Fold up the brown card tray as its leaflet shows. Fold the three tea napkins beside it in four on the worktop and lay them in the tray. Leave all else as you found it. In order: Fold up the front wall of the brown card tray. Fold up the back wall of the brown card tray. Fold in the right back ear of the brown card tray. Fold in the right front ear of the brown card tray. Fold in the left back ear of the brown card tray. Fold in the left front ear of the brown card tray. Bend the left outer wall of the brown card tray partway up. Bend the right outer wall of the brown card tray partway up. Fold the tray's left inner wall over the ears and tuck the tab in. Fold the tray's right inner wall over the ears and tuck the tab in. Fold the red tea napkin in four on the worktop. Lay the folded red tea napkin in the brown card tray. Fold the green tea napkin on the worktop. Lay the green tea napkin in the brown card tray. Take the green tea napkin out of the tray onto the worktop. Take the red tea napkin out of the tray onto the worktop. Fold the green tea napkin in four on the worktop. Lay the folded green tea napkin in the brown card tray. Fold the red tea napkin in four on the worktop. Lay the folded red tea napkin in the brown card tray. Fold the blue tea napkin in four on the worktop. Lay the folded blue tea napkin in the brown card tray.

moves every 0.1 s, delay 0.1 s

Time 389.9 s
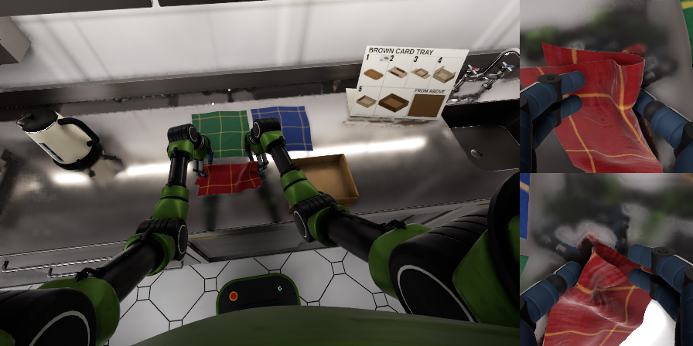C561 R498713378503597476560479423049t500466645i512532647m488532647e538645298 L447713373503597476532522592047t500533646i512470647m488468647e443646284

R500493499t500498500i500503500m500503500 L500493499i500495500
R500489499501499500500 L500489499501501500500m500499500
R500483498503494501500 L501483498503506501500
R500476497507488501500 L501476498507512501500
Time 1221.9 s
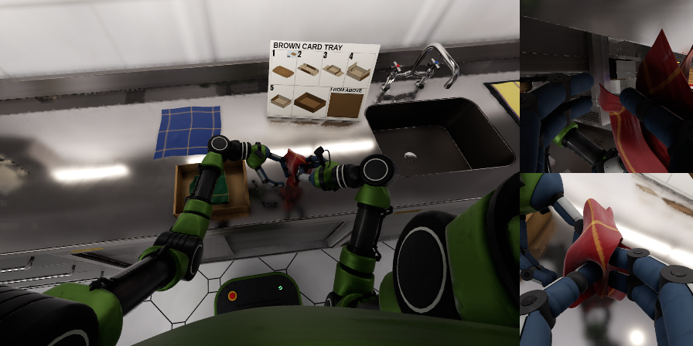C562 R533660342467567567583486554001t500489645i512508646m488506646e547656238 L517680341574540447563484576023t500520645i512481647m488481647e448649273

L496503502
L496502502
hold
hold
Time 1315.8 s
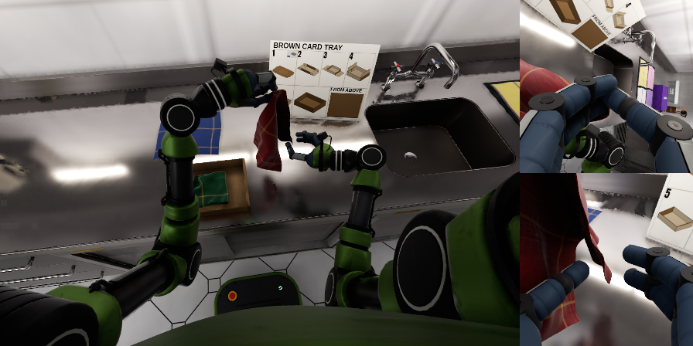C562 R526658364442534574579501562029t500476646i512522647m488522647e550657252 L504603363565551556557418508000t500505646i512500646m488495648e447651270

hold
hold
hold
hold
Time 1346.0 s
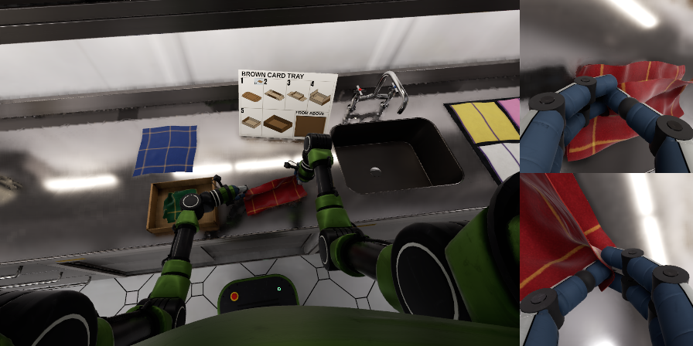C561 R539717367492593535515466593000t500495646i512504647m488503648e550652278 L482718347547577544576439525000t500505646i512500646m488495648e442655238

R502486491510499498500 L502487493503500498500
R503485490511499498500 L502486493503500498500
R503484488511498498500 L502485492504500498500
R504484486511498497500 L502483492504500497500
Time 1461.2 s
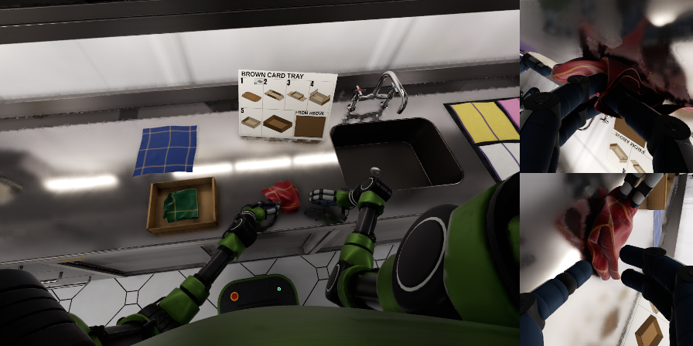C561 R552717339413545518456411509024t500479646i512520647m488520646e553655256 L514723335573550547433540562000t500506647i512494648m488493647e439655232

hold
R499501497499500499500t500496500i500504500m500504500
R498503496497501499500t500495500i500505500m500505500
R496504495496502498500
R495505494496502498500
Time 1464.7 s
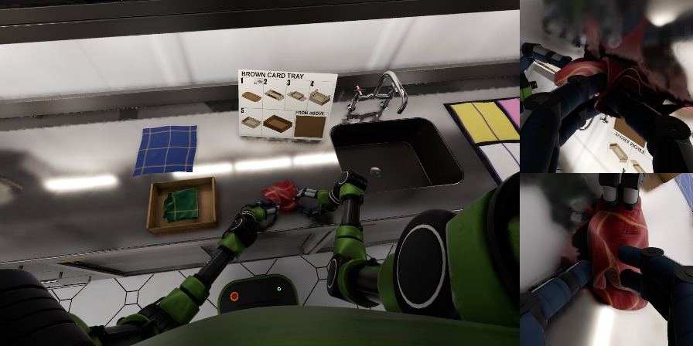C561 R538723339417553517467428561019t500482646i512517647m488518647e554655261 L514722335573550547433540562000t500506647i512494648m488493647e439655232

Rt500505500i500495500m500495500
Rt500505500i500494500m500495500
Rt500505500i500494500m500495500
Rt500506500i500494500m500495500
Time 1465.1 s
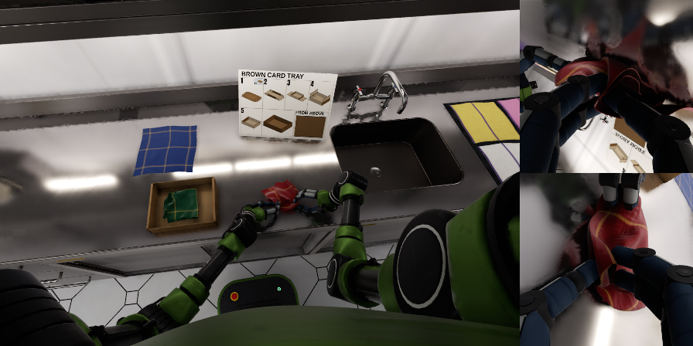C561 R538723339417553517467428561007t500488646i512512647m488512647e554655261 L514722335573550547433540562000t500506647i512494648m488493647e439655232

Rt500506500i500494500m500494500
Rt500507499i500493499m500494499
Rt500505499i500491498m500493499
Rt500502499m500492499
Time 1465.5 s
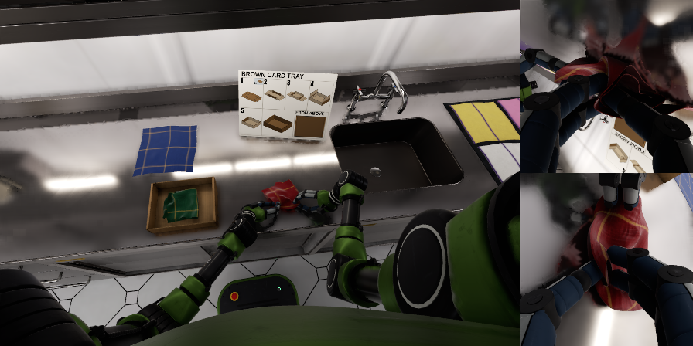C561 R538723339417553517467428561000t500491647i512508649m488509648e554655261 L514722335573550547433540562000t500506647i512494648m488493647e439655232

Rt500504498i500495498m500497499
Rt500509497i500493497m500494497
Rt500513495i500490496m500492496
Rt500514494i500488495m500490496
hold
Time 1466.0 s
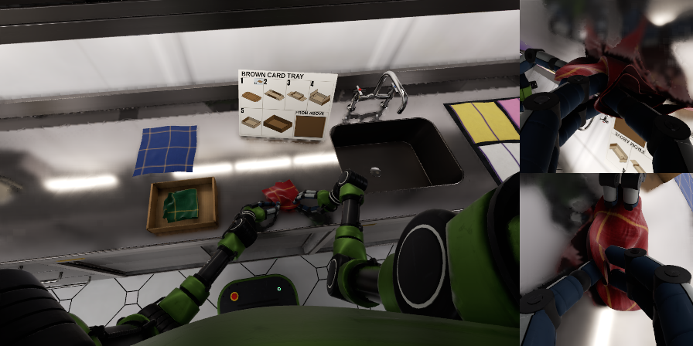C561 R538723339417553517467428561000t500491647i512507649m488508648e554655261 L514722335573550547433540562000t500506647i512494648m488493647e439655232

hold
hold
Rm500490495
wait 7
R499496501 L499496501499499499500
R499492503501499501500 L499493503499499498500
R499488506502499502500 L498490506499499497500
R499486507503499502500 L498488507499499497500
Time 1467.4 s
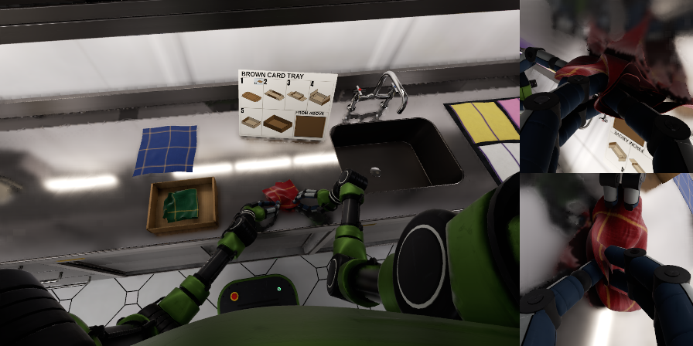C561 R537722339417552517467428561000t500491647i512507649m488508648e554655261 L513721336573550547433542561000t500506647i512494648m488493647e439655232

R499485509503499502500 L498486509499499496500
R499483510503499502500 L497484510498498496500
R498481512503498503500 L497481512498498495500
R498478514504498504500 L496479514498498495500
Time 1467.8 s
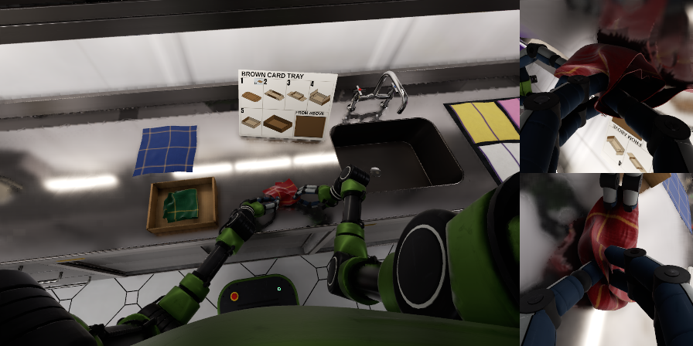C561 R537717342415550517468425558000t500491647i512507649m488508648e554655262 L513717339575547547434545560000t500506647i512494648m488493647e439655232

R497476516504498504500 L496477516498497494500
R497475518504499505500 L496476518498497494500
R497474519504499505500 L496475519497497493500
R497473520504499506500m500490496 L496473520497497493500
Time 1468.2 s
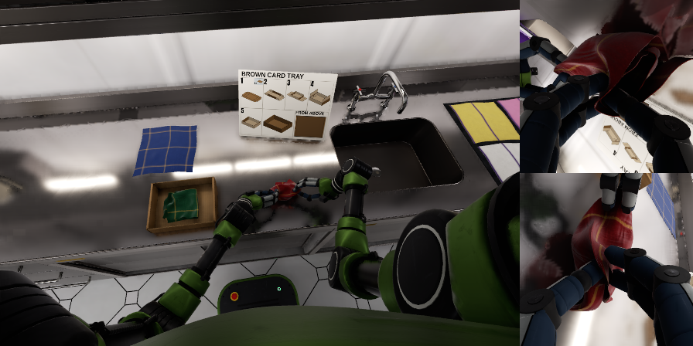C561 R536710348413545518470422554000t500491647i512507649m488508648e555654265 L512710344576544548435551556000t500506647i512494648m488493647e440655233

R497472520504499506500 L495473520497497493500
R496473520504499506500 L495473521497497493500
R496474520503499506500 L495474520497497493500
R496476519503499505500 L496475520498498493500
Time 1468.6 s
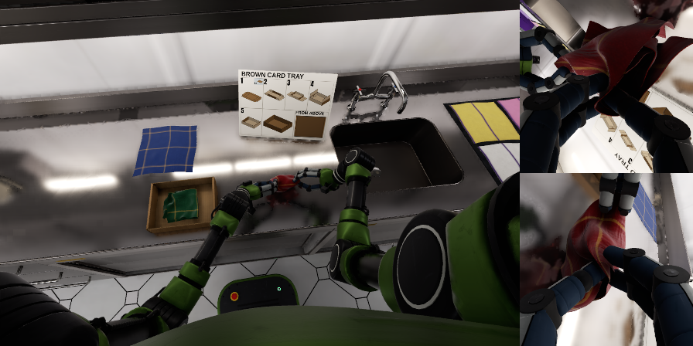C561 R535702354410539519475418551000t500493646i512506648m488507648e556654270 L510702350578540549437558552000t500506647i512494648m488493647e442655236

R497478518503500505500 L496478518498498494500
R497480517503500504500 L496480517498498495500
R497481515502500504500 L496481515498498496500
R497483514502499504500 L496483513498498496500
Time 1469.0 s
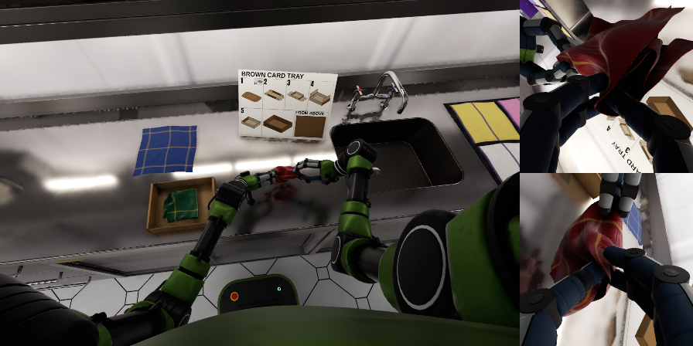C561 R534695360408534519479415548000t500493646i512506648m488507648e558652274 L510695356579536550440563550000t500506647i512494648m488493647e443655240

R498488509 L498487509
hold
hold
hold
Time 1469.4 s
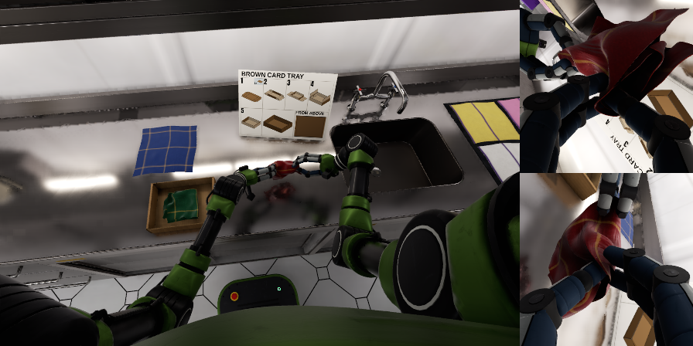C561 R534692363407531519481414547000t500493646i512506648m488507648e559651278 L509692359579534550441565548000t500506647i512494648m488493647e444655242

hold
hold
R499499499
L498500498
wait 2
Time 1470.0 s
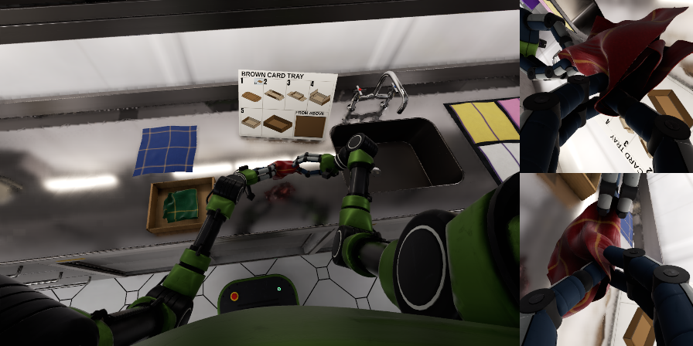C561 R534692363407531519481414547000t500493646i512506648m488507648e559651278 L509692360579534550441565548000t500506647i512494648m488493647e444655242

L499499499
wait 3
R499503500501500499500 L499503500
R499508501 L499507501501501500500
R499511501502500499500 L499511502
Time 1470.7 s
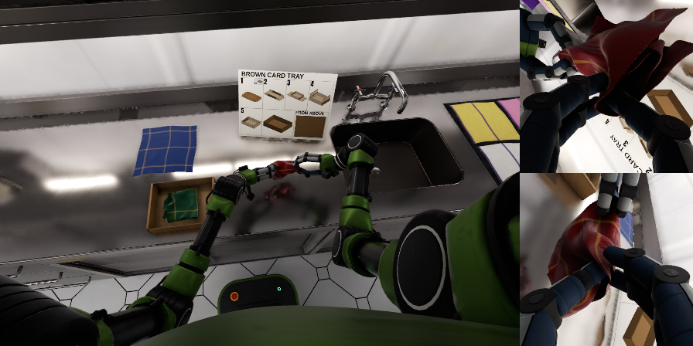C561 R534692363407531519481414547000t500493646i512506648m488507648e559651278 L509692360579534550441565548000t500506647i512494648m488493647e444655242

R499513501502500499500 L499512502
R499513501502500498500 L500514501501500501500
R499514500502499498500 L500513501502500501500
R499514500503499498500 L500514500502501501500
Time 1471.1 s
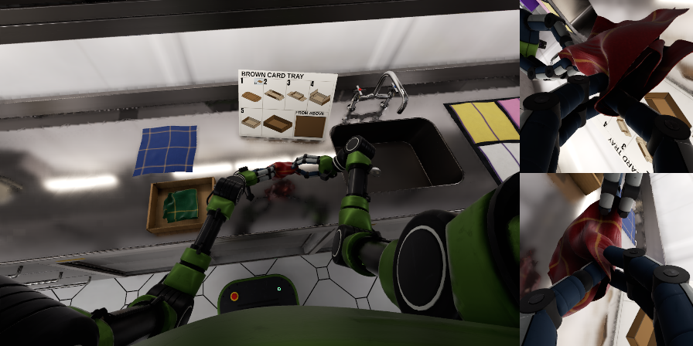C561 R534696364407532520480413545000t500493646i512506648m488507648e559651278 L509696360579534550441565549000t500506647i512494648m488493647e445655243

R499514499503499498500 L500514499502501502500
R500514497504499497500 L500515497501501503500
R500514493505498496500 L500514494501501504500
R501515489506498495500 L501514489501501504500
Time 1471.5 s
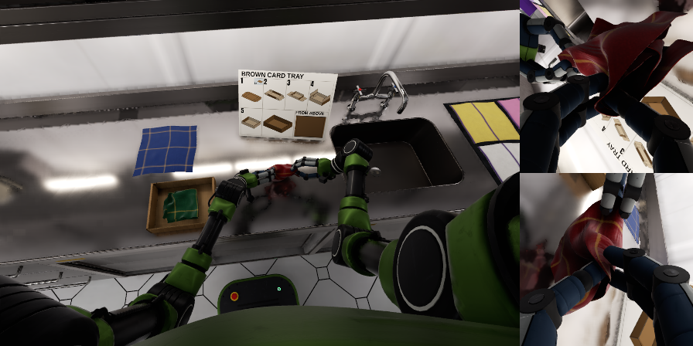C561 R534701364408533519477412542000t500493646i512506648m488507648e558651279 L509701360579535550440562551000t500506647i512494648m488493647e445655244

R501515485506497495500 L501514486501501505500
R501515483507497494500 L502515483502502505500
R502516481507497493500 L502517481502502506500
R502517480507497493500 L502518480502502506500
